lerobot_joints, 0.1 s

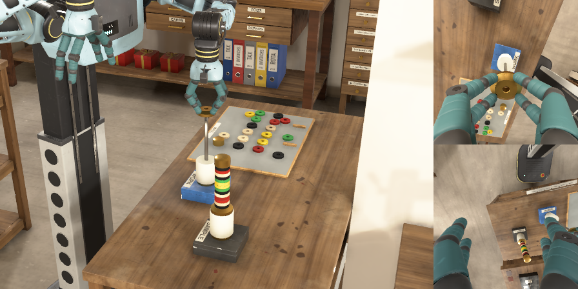R joints 171 81 -138 114 -67 115 124, 344 -379 452, 0 0 -100, 0 100 0, 112, tips 19 -66 131, 19 66 131, -19 66 131, -19 -66 131. L joints 81 -3 -76 69 77 -100 96, 473 -81 270, -1 -1 -100, -90 -44 1, 22, tips 20 18 129, 19 -19 130, -19 -22 130, -19 23 131. Torso joints 870. Base. Camera 1265 -1345 953, -45 76 -47, 85 52 1
{"right_j1.pos": 171.0, "right_j2.pos": 81.3, "right_j3.pos": -138.0, "right_j4.pos": 114.4, "right_j5.pos": -66.8, "right_j6.pos": 115.2, "right_j7.pos": 123.5, "right_grip.pos": 100, "right_thumb_x.pos": 18.6, "right_thumb_y.pos": -65.9, "right_thumb_z.pos": 131.1, "right_index_x.pos": 18.6, "right_index_y.pos": 65.8, "right_index_z.pos": 131.2, "right_middle_x.pos": -18.6, "right_middle_y.pos": 65.8, "right_middle_z.pos": 131.2, "right_ring_x.pos": -18.6, "right_ring_y.pos": -65.7, "right_ring_z.pos": 131.2, "left_j1.pos": 81.1, "left_j2.pos": -3.0, "left_j3.pos": -75.5, "left_j4.pos": 68.9, "left_j5.pos": 76.6, "left_j6.pos": -100.0, "left_j7.pos": 95.7, "left_grip.pos": 19, "left_thumb_x.pos": 20.5, "left_thumb_y.pos": 18.3, "left_thumb_z.pos": 129.2, "left_index_x.pos": 18.6, "left_index_y.pos": -19.4, "left_index_z.pos": 129.9, "left_middle_x.pos": -18.6, "left_middle_y.pos": -21.5, "left_middle_z.pos": 130.3, "left_ring_x.pos": -18.6, "left_ring_y.pos": 22.7, "left_ring_z.pos": 130.7, "t1.pos": 869.8, "forward.pos": 0.0, "left.pos": 0.0, "turn_left.pos": 0.0}

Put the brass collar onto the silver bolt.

{"right_j1.pos": 171.0, "right_j2.pos": 81.3, "right_j3.pos": -138.0, "right_j4.pos": 114.4, "right_j5.pos": -66.8, "right_j6.pos": 115.2, "right_j7.pos": 123.6, "right_grip.pos": 100, "right_thumb_x.pos": 18.6, "right_thumb_y.pos": -65.8, "right_thumb_z.pos": 131.2, "right_index_x.pos": 18.6, "right_index_y.pos": 65.7, "right_index_z.pos": 131.2, "right_middle_x.pos": -18.6, "right_middle_y.pos": 65.7, "right_middle_z.pos": 131.2, "right_ring_x.pos": -18.6, "right_ring_y.pos": -65.7, "right_ring_z.pos": 131.2, "left_j1.pos": 80.6, "left_j2.pos": -2.8, "left_j3.pos": -75.8, "left_j4.pos": 69.0, "left_j5.pos": 76.3, "left_j6.pos": -99.6, "left_j7.pos": 95.6, "left_grip.pos": 6, "left_thumb_x.pos": 18.5, "left_thumb_y.pos": -1.9, "left_thumb_z.pos": 120.3, "left_index_x.pos": 18.6, "left_index_y.pos": 13.6, "left_index_z.pos": 111.9, "left_middle_x.pos": -18.6, "left_middle_y.pos": 13.7, "left_middle_z.pos": 112.1, "left_ring_x.pos": -18.6, "left_ring_y.pos": -14.7, "left_ring_z.pos": 111.3, "t1.pos": 869.9, "forward.pos": 0.1, "left.pos": -0.1, "turn_left.pos": 0.0}
